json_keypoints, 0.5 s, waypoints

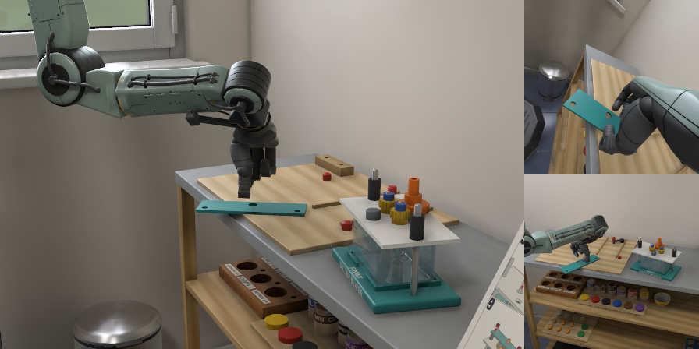R 419 -126 49, 1 3 -100, 45 89 3, 20, tips 22 28 129, 23 83 130, 8 53 89, -14 48 79. Camera 3 -1412 477, 31 91 -28, 94 -33 -1
{"arm": {"points": [418.1, -130.4, 169.1, 410.4, -144.3, 48.5, 428.4, -108.3, 49.9], "thumb": [22.2, 28.2, 128.5], "index": [22.7, 82.6, 130.0], "middle": [7.9, 52.6, 89.2], "ring": [-13.5, 48.4, 79.3]}}

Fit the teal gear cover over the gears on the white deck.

{"arm": {"points": [426.7, -135.3, 161.1, 419.1, -149.3, 40.5, 437.2, -113.7, 41.8], "thumb": [22.1, 27.6, 128.5], "index": [22.0, 84.0, 129.8], "middle": [7.9, 52.7, 89.6], "ring": [-13.3, 48.4, 80.6]}}
